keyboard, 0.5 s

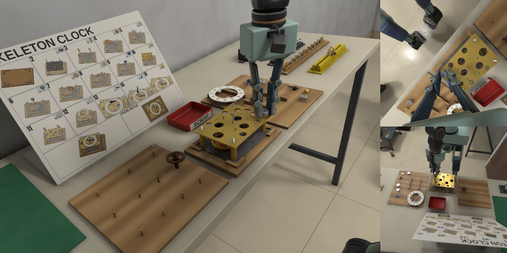R 134 322 565, 0 100 0, -97 0 -25, 18. Base. Camera 396, -6 53 84, 99 11 0

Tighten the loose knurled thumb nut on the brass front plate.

> z15
